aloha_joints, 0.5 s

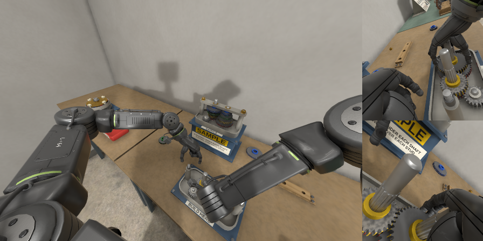R joints 112 -1 -129 130 65 -80 159, 360 -24 69, 0 0 -100, 91 -41 0, 68, tips 13 -2 105, 20 78 106, 6 78 105, -9 36 47, -18 35 42. L joints 86 54 -98 108 116 -52 -27, 429 113 116, -29 -8 -95, -27 96 0, 41, tips 13 -2 105, 13 -77 105, 5 -36 65, -9 -34 55, -18 -33 50. Torso joints 773. Base. Camera 133 35 576, 72 30 -62, 39 -92 0
[1.499, 0.939, -1.709, 1.886, 2.033, -0.910, -0.476, 0.51, 0.013, -0.002, 0.105, 0.013, -0.077, 0.105, 0.005, -0.036, 0.065, -0.009, -0.034, 0.055, -0.018, -0.033, 0.050, 1.958, -0.019, -2.255, 2.265, 1.134, -1.390, 2.772, 0.84, 0.013, -0.002, 0.105, 0.020, 0.078, 0.106, 0.006, 0.078, 0.105, -0.009, 0.036, 0.047, -0.018, 0.035, 0.042, 0.773, 0.000, 0.000, 0.000]

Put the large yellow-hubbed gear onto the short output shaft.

[1.500, 0.939, -1.708, 1.885, 2.033, -0.910, -0.476, 1.00, 0.013, 0.011, 0.103, 0.019, -0.089, 0.104, 0.005, -0.088, 0.105, -0.009, -0.034, 0.055, -0.018, -0.033, 0.049, 1.955, -0.020, -2.257, 2.264, 1.133, -1.388, 2.772, 0.66, 0.014, 0.030, 0.104, 0.019, 0.063, 0.106, 0.006, 0.063, 0.104, -0.009, 0.035, 0.047, -0.018, 0.035, 0.042, 0.773, 0.000, 0.000, 0.000]
